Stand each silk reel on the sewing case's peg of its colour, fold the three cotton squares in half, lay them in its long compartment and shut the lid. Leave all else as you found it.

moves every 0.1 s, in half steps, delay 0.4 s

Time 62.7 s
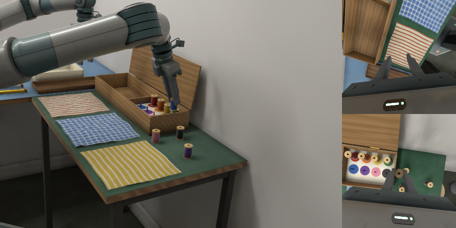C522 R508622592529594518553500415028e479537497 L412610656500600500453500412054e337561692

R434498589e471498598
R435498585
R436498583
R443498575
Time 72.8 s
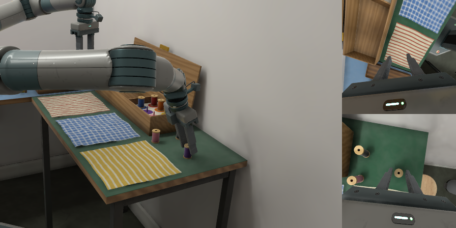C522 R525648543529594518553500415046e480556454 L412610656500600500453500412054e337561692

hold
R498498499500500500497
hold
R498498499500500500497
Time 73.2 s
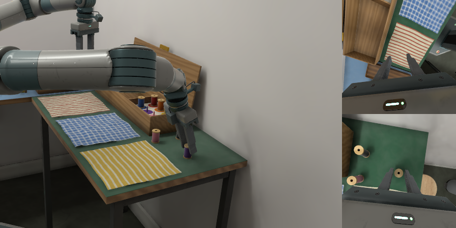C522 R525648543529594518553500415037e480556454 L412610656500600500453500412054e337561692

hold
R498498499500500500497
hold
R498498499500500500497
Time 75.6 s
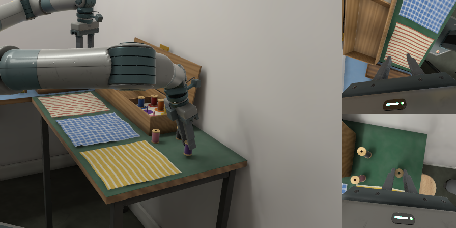C522 R525642544529594518553500415028e479553454 L412610656500600500453500412054e337561692

R477438539
R465460562e507468558
R457478578
R452492591
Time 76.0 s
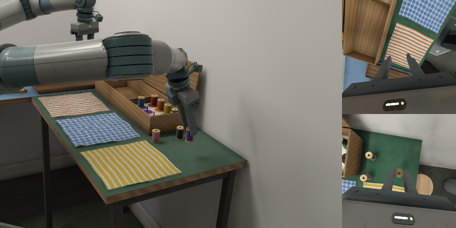C522 R525628544529594518553501415028e478547453 L412610656500600500453500412054e337561692

R448496596
R448498596
R446498595e507484598
R448498596e502484601
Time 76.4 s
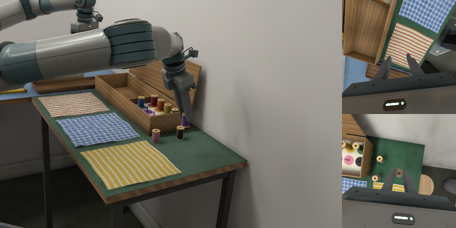C522 R519622556529594518553500415028e479542464 L412610656500600500453500412054e337561692

R448498596
R448498596
R448498596
R448498596
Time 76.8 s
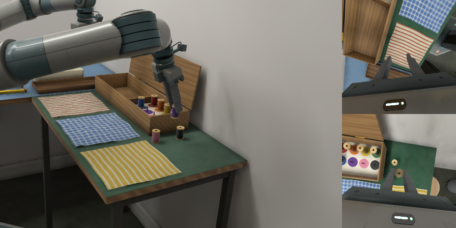C522 R510622573529594518553500415028e480538481 L412610656500600500453500412054e337561692

R448498596e484496603
R449498594
R450498590
R454498581
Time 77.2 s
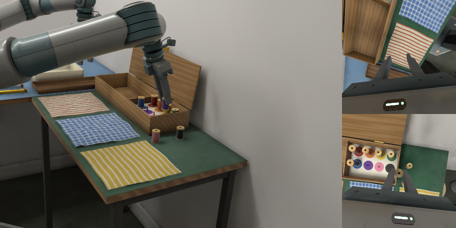C522 R501622591529594518553500415028e479537499 L412610657500600500453500412054e337561692

R459498572
R467500561
R474504548
R480516533
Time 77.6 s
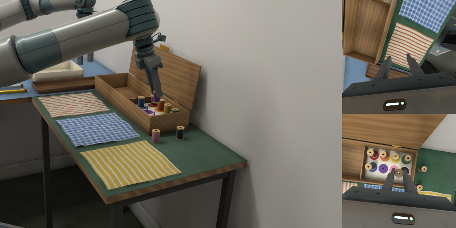C522 R492622608529594518553500415028e475537516 L412610657500600500453500412054e337561692

R485526522
R491536512
R496538505
R498532499
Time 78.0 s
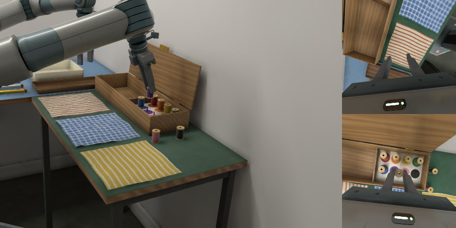C522 R486623619529594518553500415028e472538525 L412610657500600500453500412054e337561692

R499524497
hold
hold
hold
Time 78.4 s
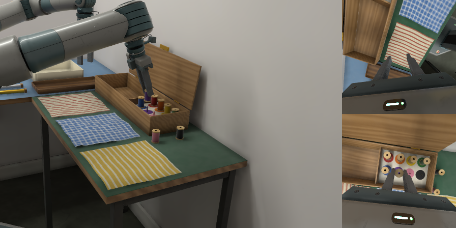C522 R484629622529594518553500415028e473542528 L412610657500600500453500412054e337561692

hold
hold
R501498496
R502498494
hold
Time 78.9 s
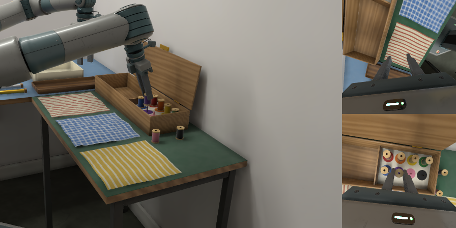C522 R484632622529594518553500415028e473543528 L412610657500600500453500412054e337561692

hold
hold
R498500499e497500509
R498504499
R498508499
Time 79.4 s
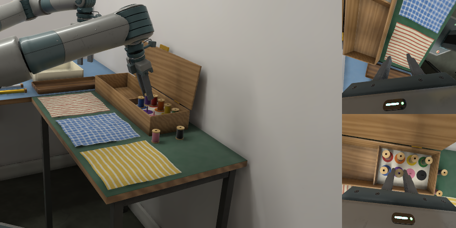C522 R485632622529594518553500415028e473543528 L412610657500600500453500412054e337561692

R499512497
R499516497
R499518497
R499520497
R499520497
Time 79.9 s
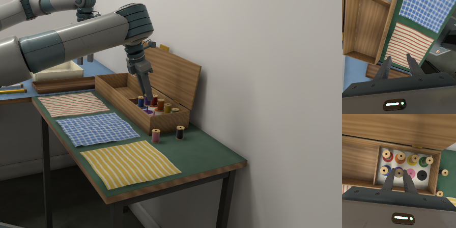C522 R485633622529594518553500415028e473543529 L412610657500600500453500412054e337561692

R499518497
R499514497
R499510497
R499506497
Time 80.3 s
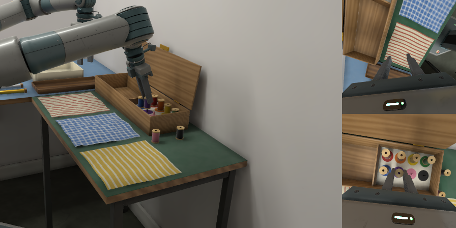C522 R485636622529594518553500415028e473546529 L412610657500600500453500412054e337561692

hold
hold
hold
R499498497500500500509
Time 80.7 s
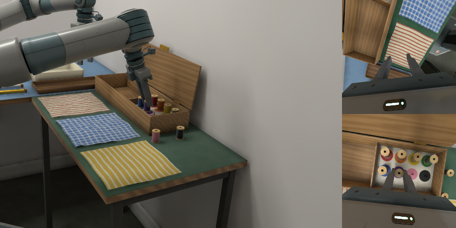C522 R485639622529594518553500415028e473547530 L412610657500600500453500412054e337561692

hold
hold
hold
hold
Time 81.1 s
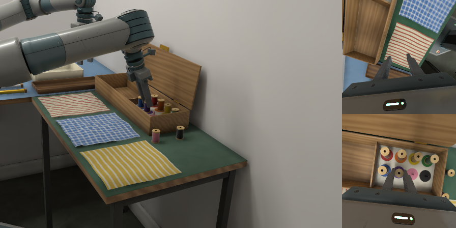C522 R485640622529594518553500415037e473547530 L412610657500600500453500412054e337561692

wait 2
R499494497
R497488497
R494480494
R492472493
R490470492
R490470492
R493476491
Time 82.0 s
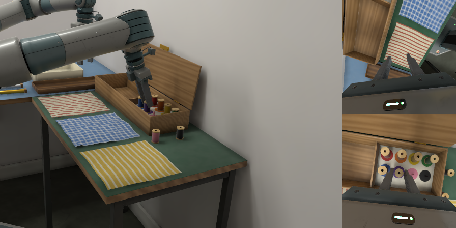C522 R484639622529594518553500415037e473546529 L412610657500600500453500412054e337561692

R496482494
hold
R499494497
hold
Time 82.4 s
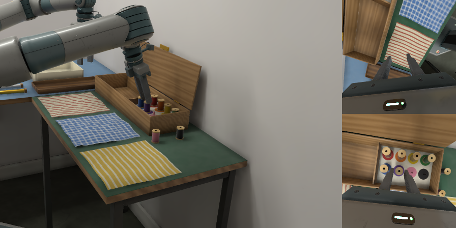C522 R483634621529594518553500415037e473543528 L412610657500600500453500412054e337561692

hold
hold
R498494493
R500490487
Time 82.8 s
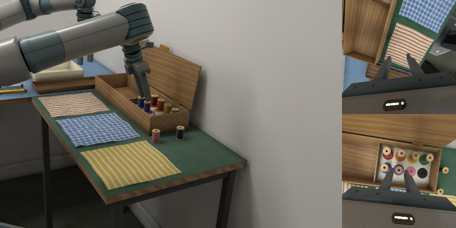C522 R482632621529594518553500415037e473542528 L412610657500600500453500412054e337561692

R502482477
R503476467500500500503
R506474453
R509476440e510478448
R510484425
R512492413
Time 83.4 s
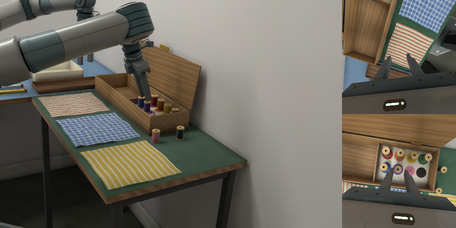C522 R483630618529594518553500415037e474541524 L412610657500600500453500412054e337561692

R515498401
R515502395500502500504
R515502393
R515500393500500500505e511500406
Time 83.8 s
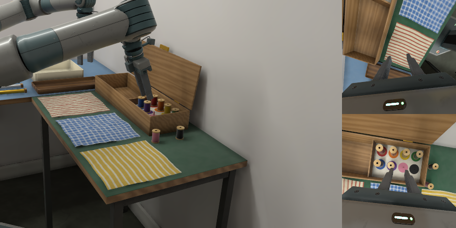C522 R484627607529594518553500415040e476537513 L412610657500600500453500412054e337561692

R514500397e506500407
R513502405
R511506417
R513512430
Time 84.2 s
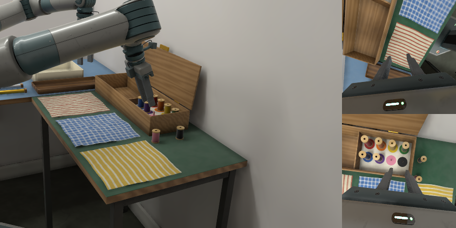C522 R487627589529594519552500415045e479536494 L412610657500600500453500412054e337561692

R514524450
R515536465
R513546481
R515550495e510528514
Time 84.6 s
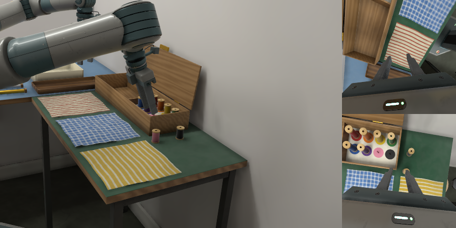C522 R490628573529594519553501415045e480537479 L412610656500600500453500412054e337561692

R514550503
R512550507
R512546507
R511542506
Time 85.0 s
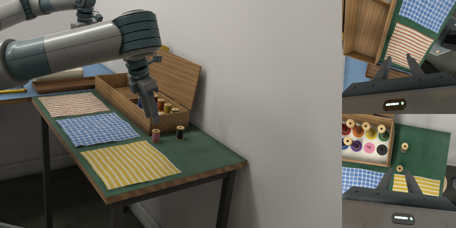C522 R493635567529594518553500415045e481542475 L412610656500600500453500412054e337561692

R508530503
R504520501
R502508501
hold
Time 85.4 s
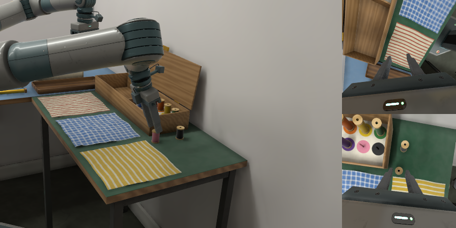C522 R495644568529594518553500415045e483547478 L412610656500600500453500412054e337561692

hold
R498498499500500500497
hold
R498498499500500500497
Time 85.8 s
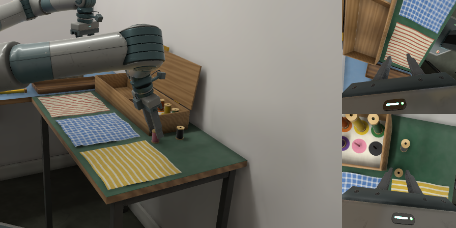C522 R496648569529594518553500415045e483549479 L412610656500600500453500412054e337561692

hold
R499498497500500500497
hold
R499498497500500500497
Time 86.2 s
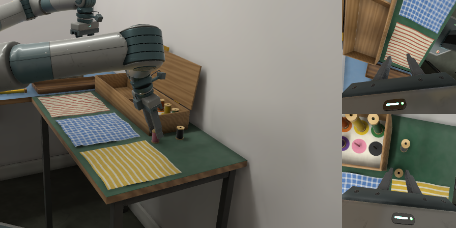C522 R496648569529594518553500415039e483549479 L412610656500600500453500412054e337561692

hold
R498498499500500500497
hold
R498498499500500500497
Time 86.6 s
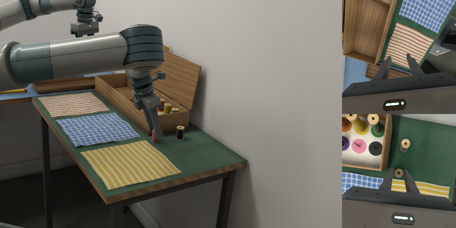C522 R496648569529594518553500415033e483549479 L412610656500600500453500412054e337561692

hold
R500498500501500498497
hold
hold
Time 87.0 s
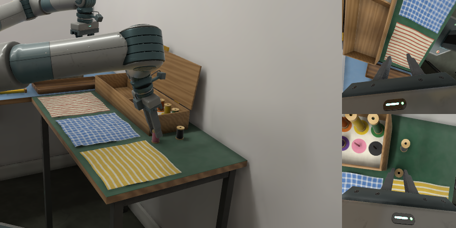C522 R496648569529594518553500415028e483549479 L412610656500600500453500412054e337561692

hold
hold
hold
hold
